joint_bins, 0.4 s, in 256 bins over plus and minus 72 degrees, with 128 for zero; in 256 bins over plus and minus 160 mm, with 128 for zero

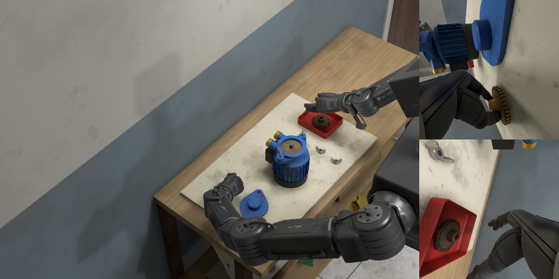R joints 60 76 -100 111 -13 -41 42, 509 -393 96, 50 -59 -64, 76 65 0, 81, tips 13 -10 103, 20 87 105, 5 89 105, -8 34 55, -18 33 50. L joints 62 21 -99 54 -18 29 15, 617 12 29, 70 -37 -62, 47 88 0, 9, tips 13 -22 104, 13 -51 105, 5 -38 53, -8 -34 48, -18 -34 44. Torso joints 802. Base. Camera -163 1045 1623, 43 -53 -73, -82 -58 -6

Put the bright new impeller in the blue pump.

142 135 118 133 169 153 85 167 128 141 128 128 117 128 128 117 128 128 128 128 128 128 128 144 138 116 159 127 106 147 0 128 128 128 128 128 128 128 128 128 128 128 128 128 127 127 128 128 128 128
